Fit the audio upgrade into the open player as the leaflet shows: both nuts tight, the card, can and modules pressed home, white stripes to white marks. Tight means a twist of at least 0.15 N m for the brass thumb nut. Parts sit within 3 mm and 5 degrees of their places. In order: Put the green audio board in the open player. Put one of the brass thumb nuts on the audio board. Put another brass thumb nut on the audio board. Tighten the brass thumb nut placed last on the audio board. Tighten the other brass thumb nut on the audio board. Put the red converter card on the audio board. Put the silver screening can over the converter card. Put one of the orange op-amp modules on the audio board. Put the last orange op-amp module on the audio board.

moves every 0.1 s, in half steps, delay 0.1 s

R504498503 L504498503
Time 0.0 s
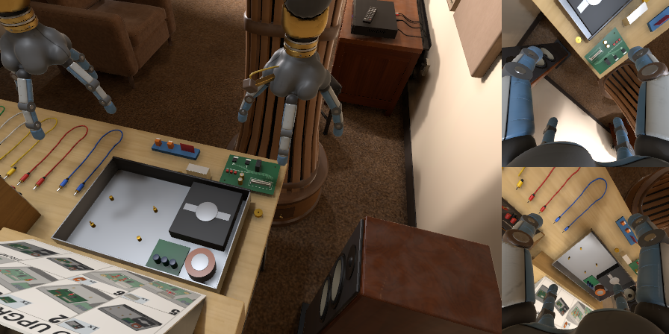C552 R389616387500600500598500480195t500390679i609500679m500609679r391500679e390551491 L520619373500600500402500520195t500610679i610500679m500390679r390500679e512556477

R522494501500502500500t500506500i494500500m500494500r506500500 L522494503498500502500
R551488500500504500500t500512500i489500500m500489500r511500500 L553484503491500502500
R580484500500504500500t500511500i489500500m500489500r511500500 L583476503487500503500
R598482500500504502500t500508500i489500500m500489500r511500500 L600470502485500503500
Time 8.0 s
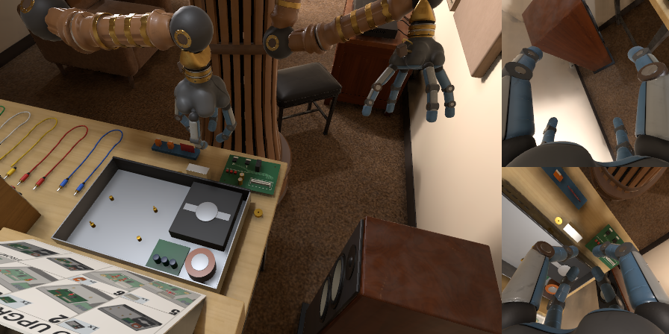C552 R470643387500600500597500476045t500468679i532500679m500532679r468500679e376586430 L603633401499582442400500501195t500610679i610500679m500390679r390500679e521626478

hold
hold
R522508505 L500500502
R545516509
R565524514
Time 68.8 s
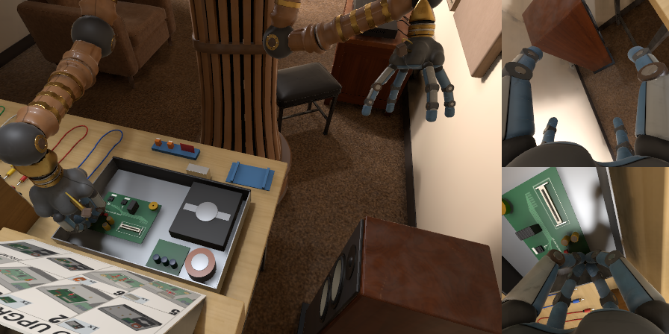C552 R391675341501600500400501505008t500487678i513500678m500514679r485501679e391607445 L603633401499582442400500501195t500610679i610500679m500390679r390500679e521626478

R504508503500604502500t500497502e521506498
R504508503500604500500t500496502i502500501r504496498e525506499
R504508501500604500500i502499501e525506497
R502508500500604502500m500499500r503496499e525506497
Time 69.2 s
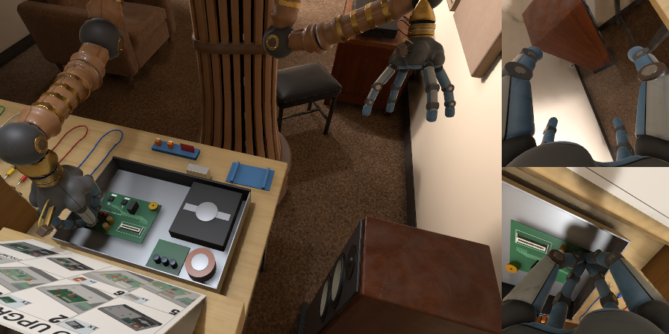C552 R392675341501600500432500574012t500484680i513502678m500515679r486501678e395609445 L603633401499582442400500501195t500610679i610500679m500390679r390500679e521626478

R502508502500596502500e523504499
R502508502500560500500i502498501
R502508500500522500500t500501500
Ri502497501m499498499r502496499
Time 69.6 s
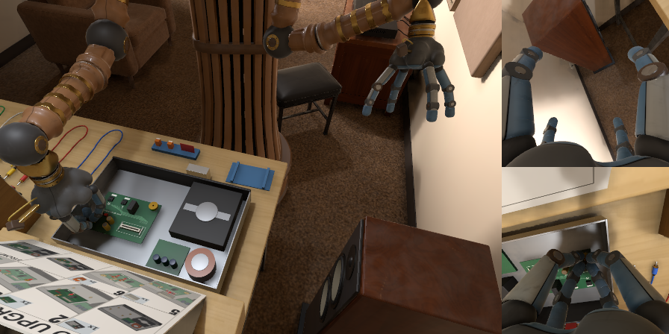C552 R392675341500600501472499596012t500484680i514502679m501515679r487500678e398609444 L603633401499582442400500501195t500610679i610500679m500390679r390500679e521626478

R502508502498502500500t500502499
hold
Rt500502499
R500506500i502496502r501497500
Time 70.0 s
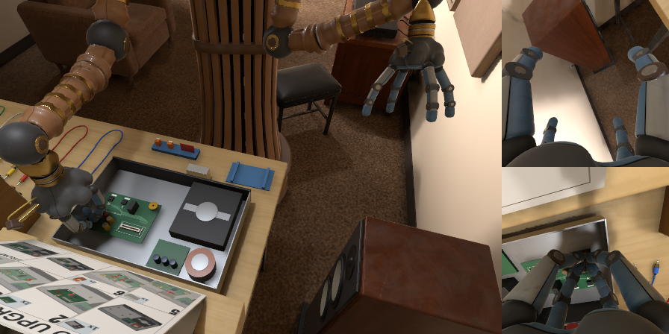C552 R392675341500600500472500596010t500485679i514501679m501515679r487499678e398609445 L603633401499582442400500501195t500610679i610500679m500390679r390500679e521626478

R500496500t500501499
R502486502500494500500t500501499m498497499
R500486502500458500500i501499500m499498499r500501500
R499490504500420500500i499502499m500499499r499502500
R499496504500404500500m501501500r499502500
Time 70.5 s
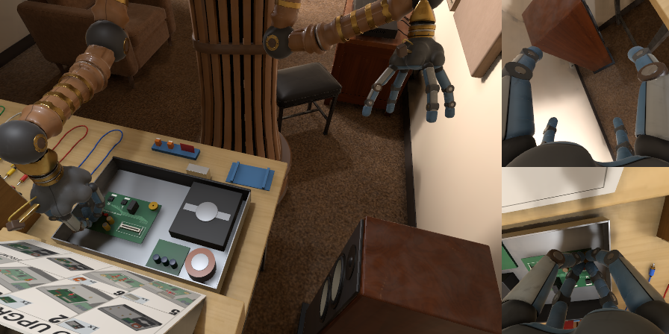C552 R392673340500600500452500588008t500486679i516498680m499513678r487498679e397609445 L603633401499582443400500501195t500610679i610500679m500390679r390500679e521626478

R499498504498400500500i499502499e474490499
R502498502498398500500
R500498502500400500500
R500498502500400500500
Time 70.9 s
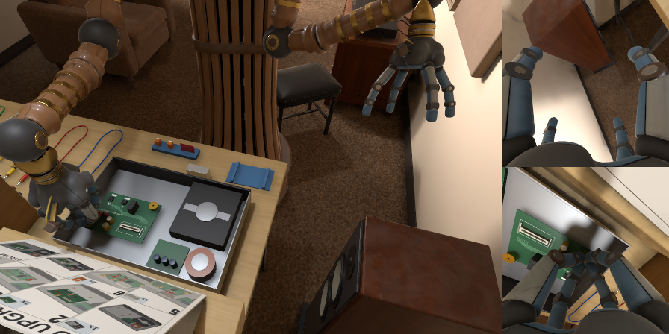C552 R392673341500600500404500530008t500486678i514500679m500514678r486500679e392608445 L603633401499582442400500501195t500610679i610500679m500390679r390500679e521626478

R500498502500400498500e471486492
R500498502500400498500
R500498502500400500500
R500498502500398500500
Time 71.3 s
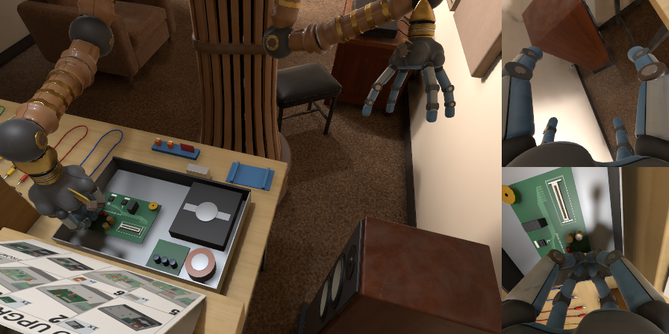C552 R392673341500600500411500455008t500486678i514500679m500514678r486500679e386606445 L603633401499582442400500501195t500610679i610500679m500390679r390500679e521626478

R502498502500398500500e471480492
R500498502500400500500
R500498502500400498500
R502498502500400498500
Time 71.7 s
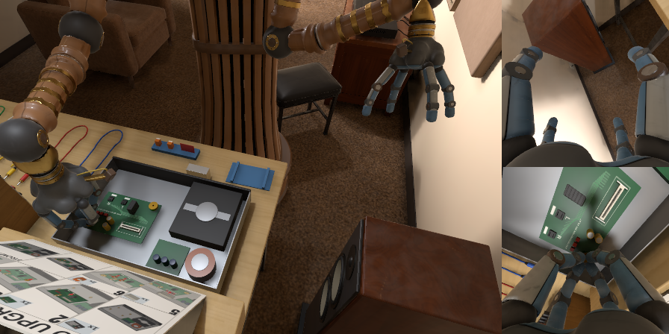C552 R392673341500600500468500405008t500486678i514500679m500514678r486500679e380603445 L603633401499582442400500501195t500610679i610500679m500390679r390500679e521626478

R500496502500400500500e471478490
R502498502500400500500
R500498502500400500500
R502498502500400500500
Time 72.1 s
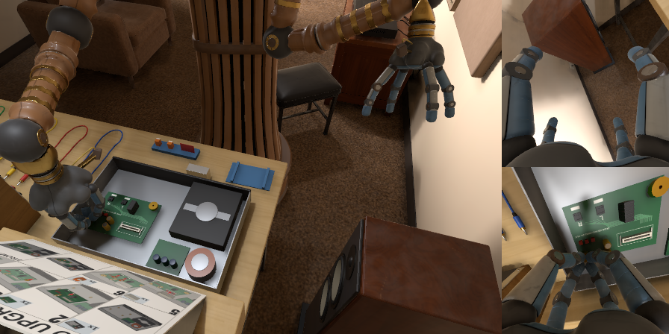C552 R392673341500600500542500409008t500486678i514500679m500514678r486500679e375599444 L603633401499582442400500501195t500610679i610500679m500390679r390500679e521626478

R500496502500400500500e474474486
R502496502500398498500
R500498502500398498500
R500498502500400500500
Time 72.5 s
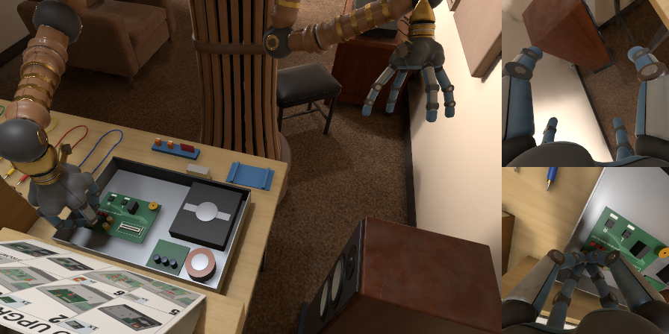C552 R392673341500600500594500465008t500486678i514500679m500514678r486500679e369594443 L603633401499582442400500501195t500610679i610500679m500390679r390500679e521626478

R502496502500400500500e479470485
R504498503500400500500
R500498502500400500500
R500496502500400500500
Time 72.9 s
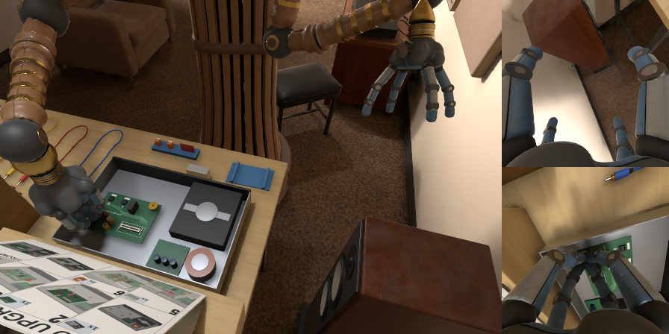C552 R392673341500600500595500531008t500486678i514500679m500514678r486500679e365590441 L603633401499582442400500501195t500610679i610500679m500390679r390500679e521626478

R500496502500400498500e482470486
R502496502500400498500
R502502502498426500500
R502510502498466500500
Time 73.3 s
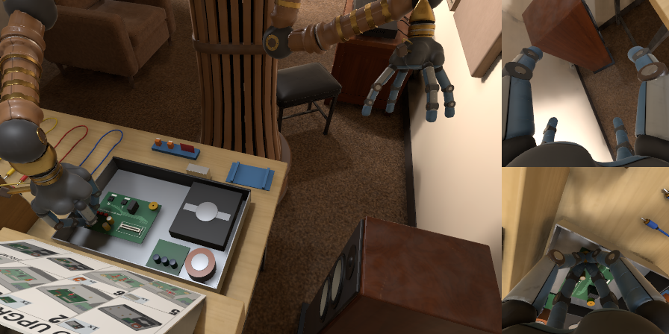C552 R392673341500600500541500591008t500486678i514500679m500514678r486500679e361584439 L603633401499582442400500501195t500610679i610500679m500390679r390500679e521626478

R502514502
R502512502
R500512502
Rm499502502
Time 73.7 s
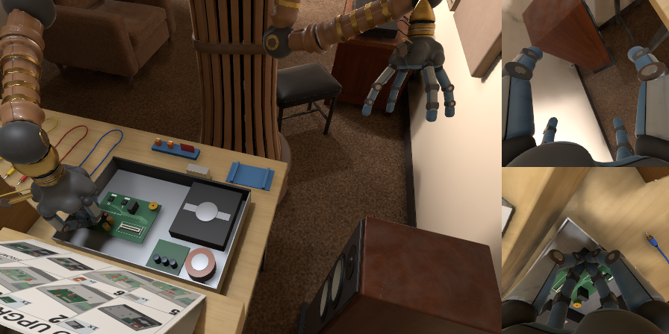C552 R392674341500600500533500594007t500486678i515500679m500512677r486500679e361584439 L603633401499582442400500501195t500610679i610500679m500390679r390500679e521626478

R500510500
Rm500503503
R500510500500502500500m499504503
R500510500500528500500e522522503
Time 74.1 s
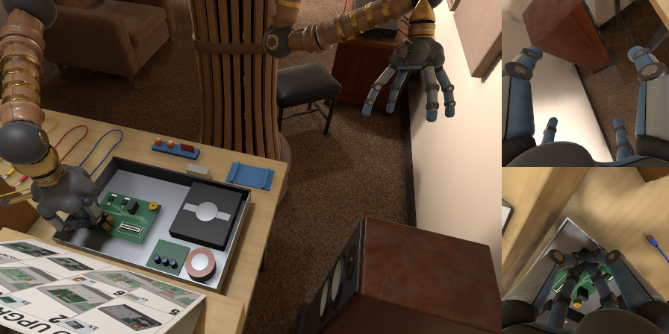C552 R392674341500600500533500594007t500486678i515500679m500512677r486500679e361584438 L603633401499582442400500501195t500610679i610500679m500390679r390500679e521626478

R500510500500568502500m499505503e532540511
R502512502500596502500m499504503e530538512
R502512502498604502500t500500501m499505504e525530509
R502512502500604502500m498505504
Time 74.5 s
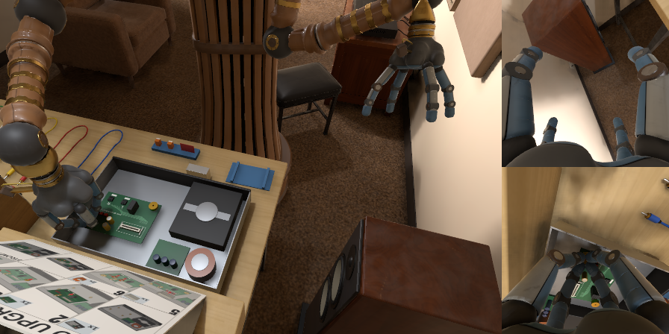C552 R392674341501600501576499565007t500486678i515500679m501512677r486500679e366591441 L603633401499582442400500501195t500610679i610500679m500390679r390500679e521626478

R500512502500604502500m498506504
R499512504500604502500t500499500m498507504
R499512504500604502500m497508505
R499512504500604502500
